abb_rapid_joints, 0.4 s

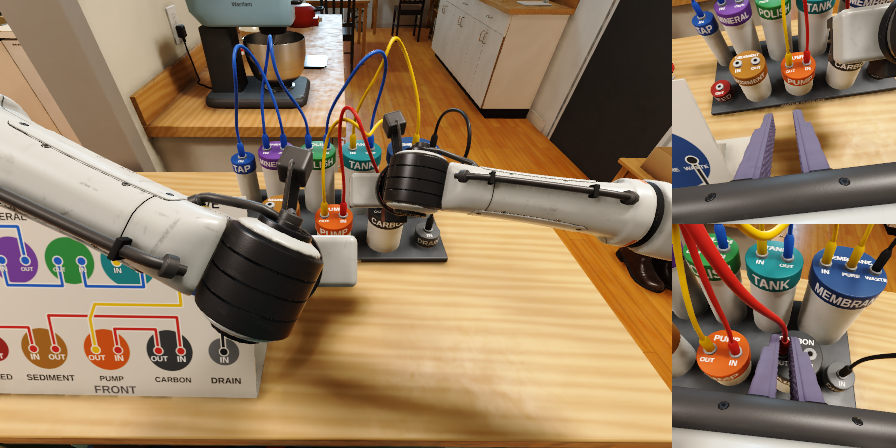R joints 82 28 -89 102 35 -77 81, 621 -83 141, 75 1 -66, 0 -100 -2, 13. L joints 109 19 -107 130 55 -88 116, 453 45 176, 72 0 -70, 0 -100 0, 25. Torso joints 375. Base. Head 0 43. Camera 149 0 510, 73 0 -68, 0 -100 0
T_ROB_R: MoveAbsJ [81.7,28.1,-88.7,102.3,35.1,-77.1,80.8], vmax, fine, tool0;
T_ROB_R: g_MoveTo 12.7;
T_ROB_L: MoveAbsJ [109.4,18.7,-107.2,129.8,54.5,-87.6,115.9], vmax, fine, tool0;
T_ROB_L: g_MoveTo 24.6;
Set_torso [375.2];
Set_base [0.0,0.0,0.0];
Set_head [0.0,43.0];

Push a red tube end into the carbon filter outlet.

T_ROB_R: MoveAbsJ [82.0,28.0,-88.0,101.7,37.5,-77.4,79.4], vmax, fine, tool0;
T_ROB_R: g_MoveTo 0.0;
T_ROB_L: MoveAbsJ [109.6,18.8,-107.1,129.7,54.8,-87.5,115.7], vmax, fine, tool0;
Set_torso [373.9];
Set_base [0.1,0.0,0.0];
